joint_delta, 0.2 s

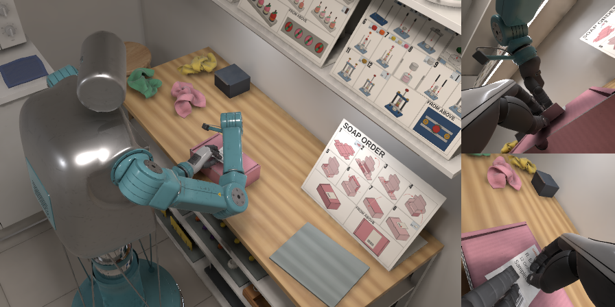R joints 54 14 -55 91 40 -83 25, 496 -18 886, -21 -5 -98, 83 52 -20, 4, tips 15 36 124, 21 56 124, 4 55 124. L joints 17 -1 -68 91 -79 -83 88, 444 -19 890, 77 14 -62, -59 -20 -78, 0, tips 18 -40 125, 21 -50 125, 4 -51 125. Torso joints 322. Base. Camera -255 -1020 2170, 42 56 -72, 81 -58 2

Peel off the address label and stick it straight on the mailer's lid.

R493501497496497507499503t500500500i500502501m500503501 L498500500505500499497500t500501500i501499500m500500501 B500500500
